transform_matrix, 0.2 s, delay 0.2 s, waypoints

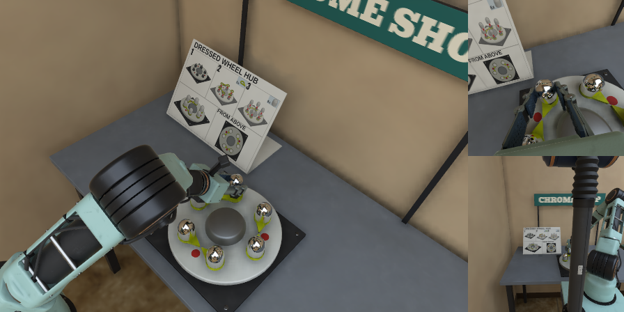R 604 29 117, 74 3 -67, 4 -100 1, 44. Base. Camera 113 -403 951, 50 45 -74, 71 -70 6
matrix: 0.671 0.045 0.740 0.604 0.036 -0.999 0.027 0.029 0.741 0.008 -0.672 0.117; gripper: 0.044
base: 0.000 0.000 0.000

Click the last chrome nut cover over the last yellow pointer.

matrix: 0.667 0.057 0.743 0.604 0.042 -0.998 0.039 0.029 0.744 0.005 -0.668 0.101; gripper: 0.035
